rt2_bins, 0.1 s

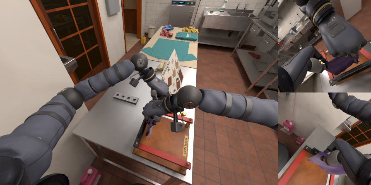R 394 33 243, 0 0 -100, 12 99 0, 0, tips 15 38 125, 16 52 126, 7 45 63, -10 43 56, -22 42 51. L 502 17 264, -1 -1 -100, 12 99 -1, 0, tips 15 -36 126, 17 -50 125, 6 -45 63, -10 -43 56, -22 -42 51. Base. Head 14 45. Camera 129 20 695, 69 17 -71, 24 -97 0

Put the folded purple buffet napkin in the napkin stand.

0 128 128 127 128 128 128 255 128 128 128 128 128 128 128 128 128 128 128 128 128 128 128 128 128 127 128 128 128 254 128 128 128 128 128 128 128 128 128 128 128 128 128 128 128 128 128 128 128 128
